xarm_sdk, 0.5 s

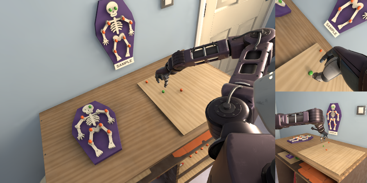R 235 -544 78, 0 0 -100, 72 -70 0, 22, tips 13 15 105, 13 63 105, 6 36 63, -8 34 56, -18 33 50. Base. Camera 219 83 640, 17 -70 -69, -99 -11 -13
arm.set_servo_cartesian([234.7, -544.4, 77.6, -180.0, -0.3, 45.8])
arm.set_gripper_position(231)
arm.move_thumb(12.7, 15.4, 104.8)
arm.move_index(12.6, 63.4, 105.3)
arm.move_middle(5.5, 36.4, 62.5)
arm.move_ring(-8.1, 33.8, 55.5)
arm.move_little(-18.2, 32.9, 49.6)
base.move(0.0, 0.0, 0.0)

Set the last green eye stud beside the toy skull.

arm.set_servo_cartesian([221.8, -551.0, 55.9, -179.8, -0.1, 44.2])
arm.set_gripper_position(236)
arm.move_thumb(12.8, 15.5, 104.9)
arm.move_index(12.1, 63.8, 105.2)
arm.move_middle(5.5, 36.4, 61.8)
arm.move_ring(-8.2, 33.8, 54.7)
arm.move_little(-18.1, 32.9, 49.6)
